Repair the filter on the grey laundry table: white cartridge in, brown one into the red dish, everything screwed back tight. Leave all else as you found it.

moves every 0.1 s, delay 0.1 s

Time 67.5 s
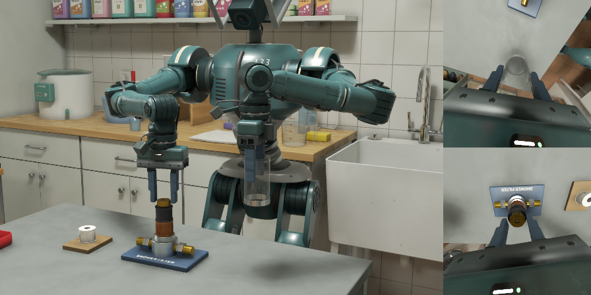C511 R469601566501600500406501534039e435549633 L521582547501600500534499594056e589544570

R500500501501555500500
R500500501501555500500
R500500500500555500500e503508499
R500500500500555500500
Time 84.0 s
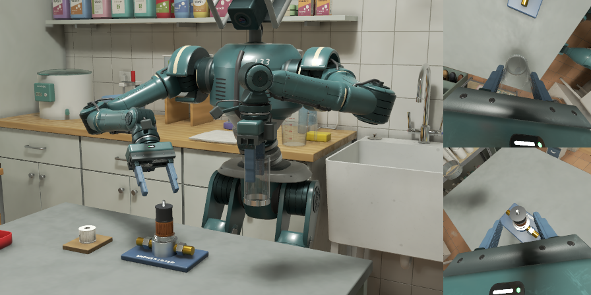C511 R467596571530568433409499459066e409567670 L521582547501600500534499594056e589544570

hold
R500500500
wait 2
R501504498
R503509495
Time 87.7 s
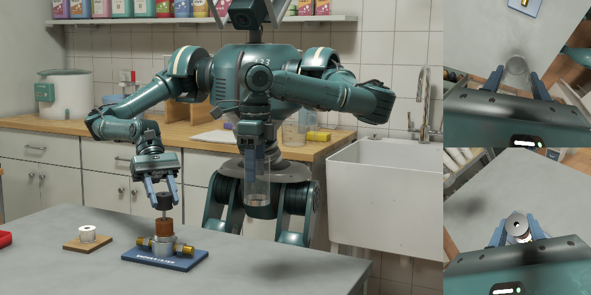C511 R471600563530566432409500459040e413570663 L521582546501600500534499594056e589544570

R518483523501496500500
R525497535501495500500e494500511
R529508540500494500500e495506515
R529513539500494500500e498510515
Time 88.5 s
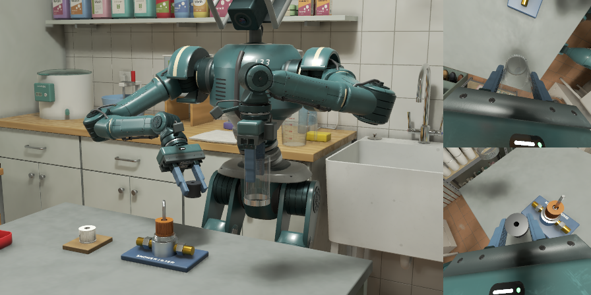C511 R488603586539567437415500447040e411573672 L521582547501600500534499594056e589544570

R501550502500495500500
R501547501500495500500e506510504
R500537501500496500500
R500526501500497500500
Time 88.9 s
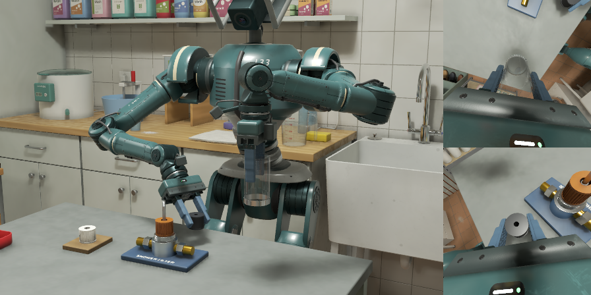C511 R489626588545567441420500439040e414580676 L521582546501600500534499594056e589544570

R500517501
R500510500
hold
hold
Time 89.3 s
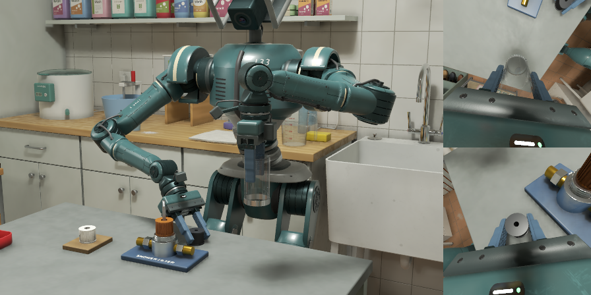C511 R489632588546566441422500438040e415582676 L521582547501600500534499594056e589544570

hold
R499503500501500500519
hold
hold
hold
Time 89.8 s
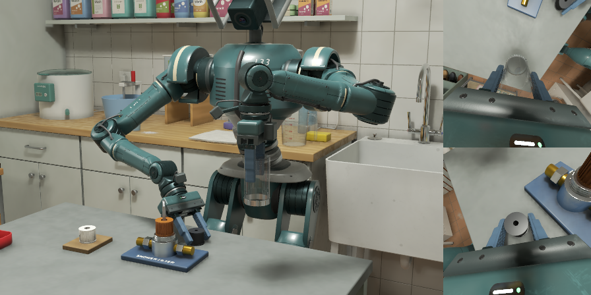C511 R489633588546567442422500438054e415582676 L521582546501600500534499594056e589544570

hold
hold
R500496501
R500491501
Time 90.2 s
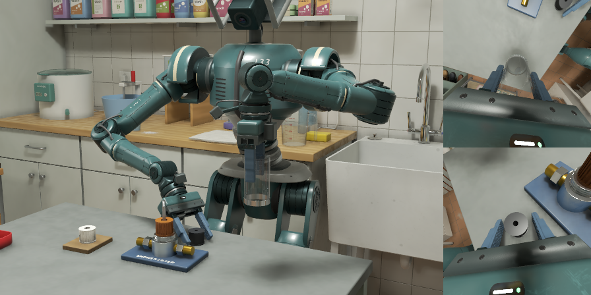C511 R489633588546567442422500438059e415581676 L521582546501600500534499594056e589544570

R498482501500501500500
R496471501500503500500
R491463497500505500506
R483460489500507500500e490483496
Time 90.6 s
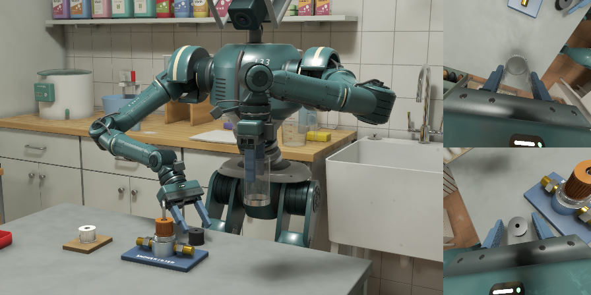C511 R487623588545567440420500440059e413580677 L521582547501600500534499594056e589544570

R475465481500509500500
R470472473500510500500
R468479470499510500500
R471483472499508500500
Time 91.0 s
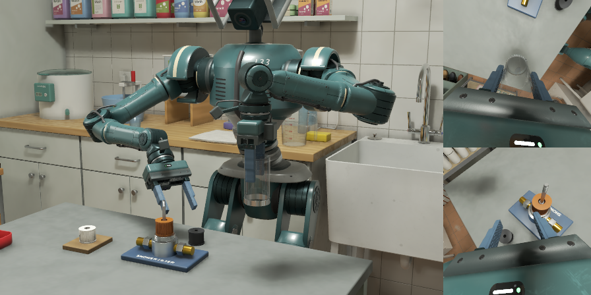C511 R474608577535567434412500453065e410572673 L521582547501600500534499594056e589544570

R477487478500506500500
R484490485500504500500
R492495493500502500500
R497498498
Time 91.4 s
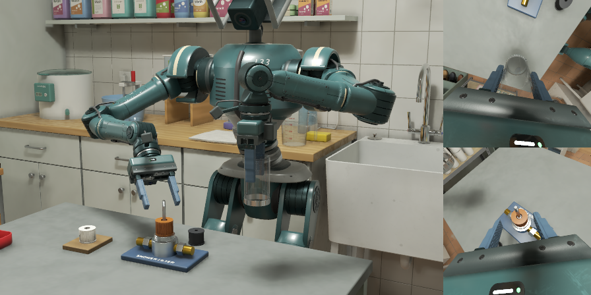C511 R467604570531567432409500459065e410570671 L521582546501600500534499594056e589544570

hold
hold
R501504497
R502509495
R504517491e506505492
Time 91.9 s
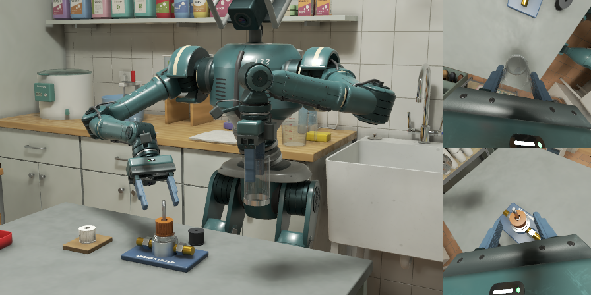C511 R467606569531567432409500459065e410571670 L521582547501600500534499594056e589544570

R506522488
R506522487
R505519489
R503514493
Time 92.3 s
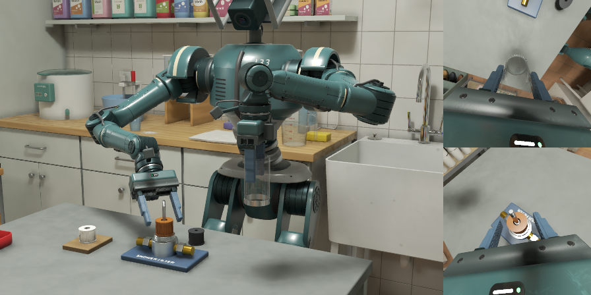C511 R470614564531567432409500459065e414573666 L521582546501600500534499594056e589544570

R502508496
hold
hold
R499500500500500500495
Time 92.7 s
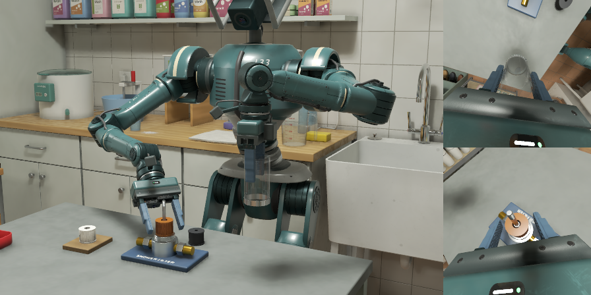C511 R471617562531567432409500459065e416575665 L521582547501600500534499594056e589544570

hold
R500500500500500500495
hold
R500500500500500500495
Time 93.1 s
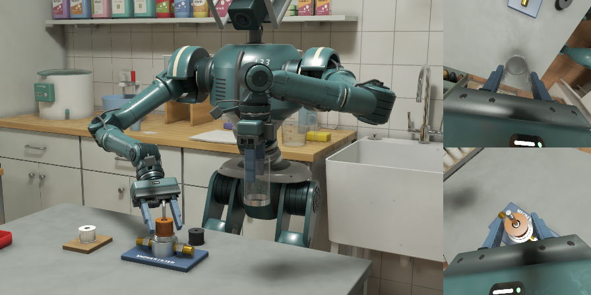C511 R471617562531567432409500459057e416575665 L521582547501600500534499594056e589544570

hold
R500500500500500500495
hold
R500499500500500500495
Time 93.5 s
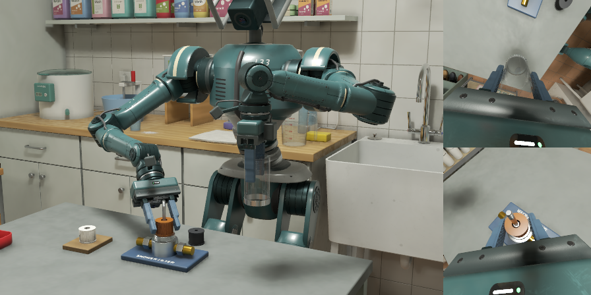C511 R471617562531567432409500459047e416575665 L521582547501600500534499594056e589544570

hold
R500500500500501500495
hold
hold
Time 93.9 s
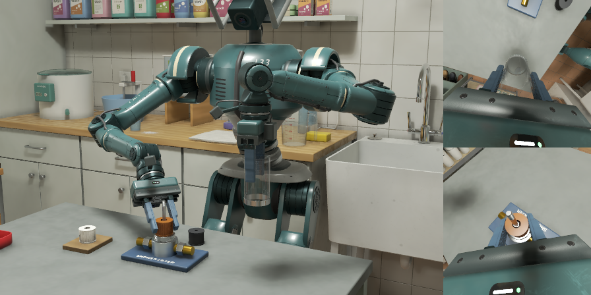C511 R470617562530567432408500460041e416575665 L521582547501600500534499594056e589544570

hold
R500494500500499500495
R500486500
R500476500
R500470500
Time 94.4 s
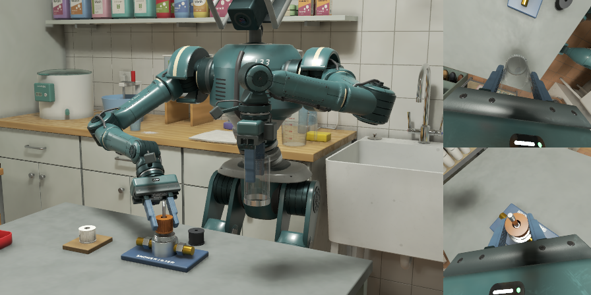C511 R470614562531567432409500459040e415574664 L521582546501600500534499594056e589544570

R500467500
R500466500500501500500
R497466501e494483496
R491469501500503500500e492482499
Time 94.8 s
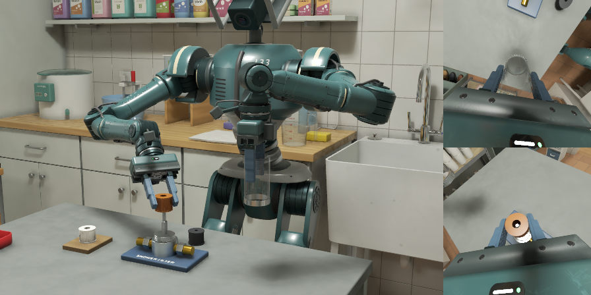C511 R470599563530567432408500460040e412567663 L521582546501600500534499594056e589544570

R476480503501507500500
R461493506501510500500
R450500508501511500500
R447501509500511500500
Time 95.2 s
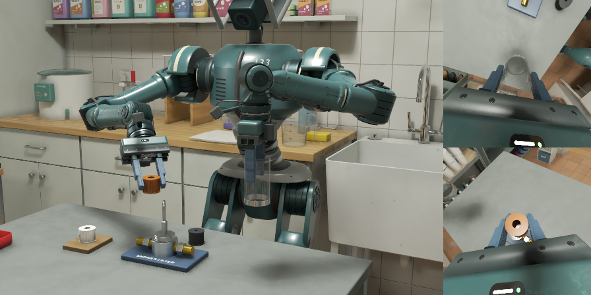C511 R458592564522568430405500470040e407563669 L521582546501600500534499594056e589544570

R446501509500511500500
R445501509501511500500
R445501509501511500500
R446501509500511500500
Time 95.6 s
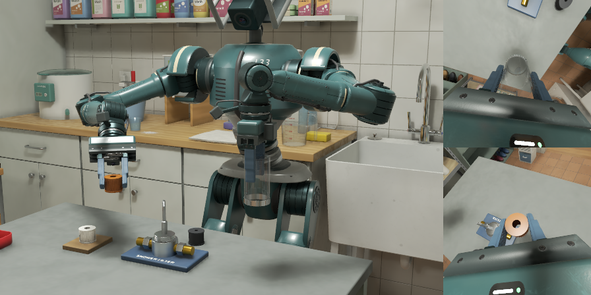C511 R437592567512568428401501484040e404561677 L521582547501600500534499594056e589544570

R445501509500512501500e493491518
R445501510501512501500
R446501510501511500500
R446501510500511500500
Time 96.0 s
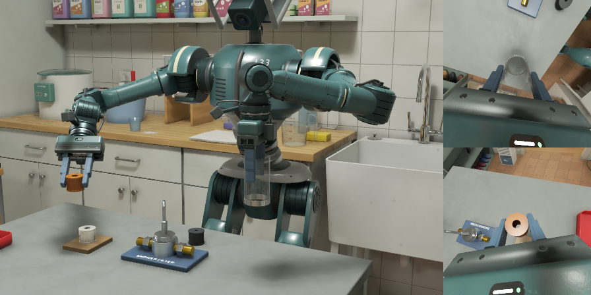C511 R413593571499569427400500502040e401558685 L521582547501600500534499594056e589544570

R446501510500511500500
R446500510500512501500
R448500509501512501500
R451501509501513500500
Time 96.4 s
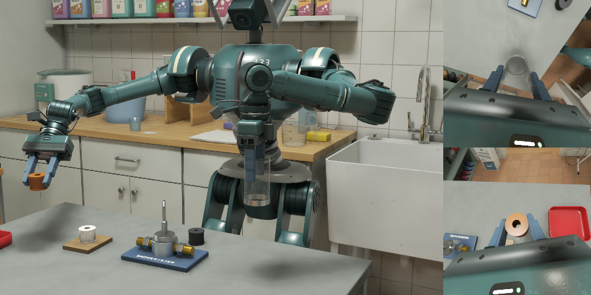C511 R389593575487569429402500518040e399557689 L521582547501600500534499594056e589544570

R457502508500516500500
R461505508500517501500
R460511508500515501500
R457519508499512501500
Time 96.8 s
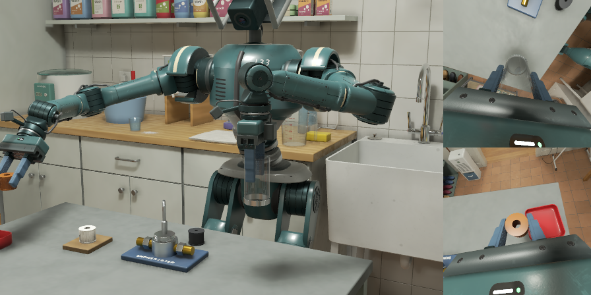C511 R367595579469570435409499542040e400557688 L521582547501600500534499594056e589544570

R461530507498510501500
R468539506498509501500
R480543504499507501500e507513489
R489542502499506501500
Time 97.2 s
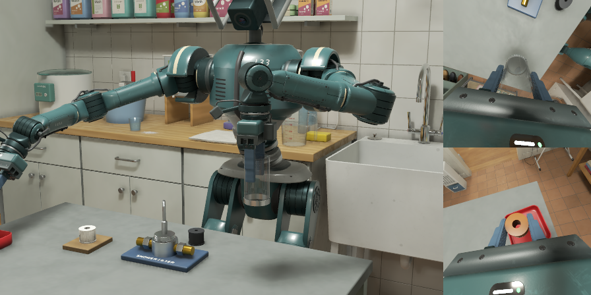C511 R351609581459568439417500555040e402562683 L521582547501600500534499594056e589544570

R496531501499505501500
R499520501499504500500
R500509500
hold
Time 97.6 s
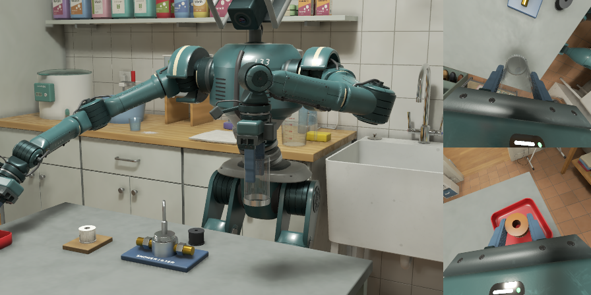C511 R350621582455567441421500561040e405566681 L521582546501600500534499594056e589544570

hold
hold
hold
R501505500
R501513499
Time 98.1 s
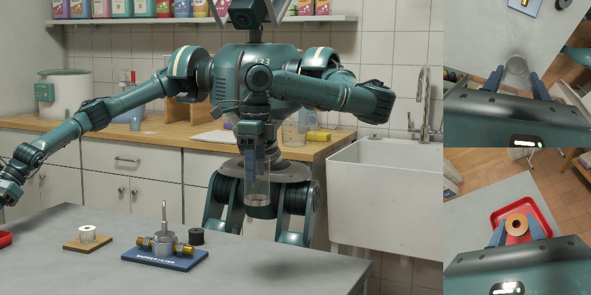C511 R350622581455567441421500561040e405567680 L521582547501600500534499594056e589544570

R502520498
R502522499
R502518500
R500511500
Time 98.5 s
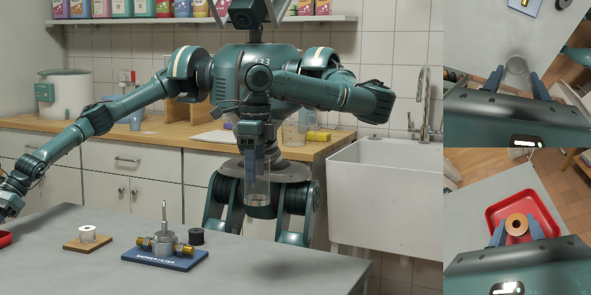C511 R351630581455567441421500561040e407569678 L521582546501600500534499594056e589544570

hold
R500501500
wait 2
R500500500500500500515
hold
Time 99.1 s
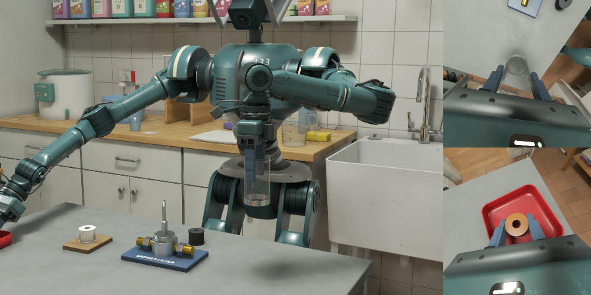C511 R351632581455567441421500561040e408571677 L521582547501600500534499594056e589544570

hold
hold
hold
hold
R500496500
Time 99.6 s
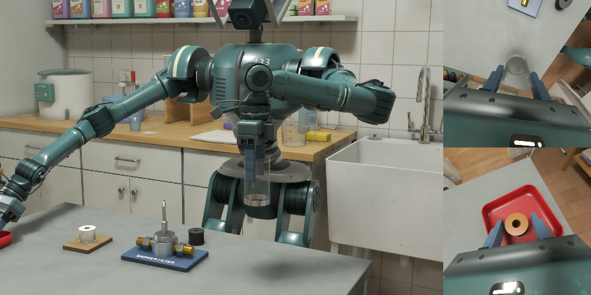C511 R351632581455567441421500561055e408571677 L521582547501600500534499594056e589544570

R501490501
R501479501500498500500
R503467502501495500500
R511461503501492500510
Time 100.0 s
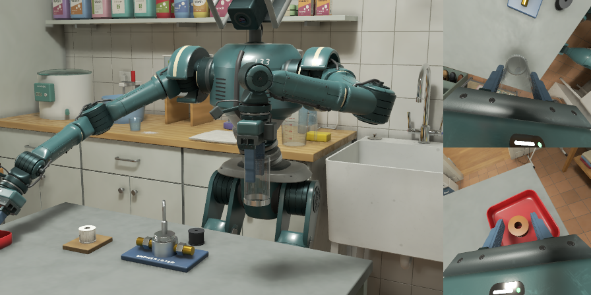C511 R351623581457567440419500558055e405567681 L521582546501600500534499594056e589544570

R525464505501490499500
R534475505501488499500
R538489505501485500500
R543501504500484500500
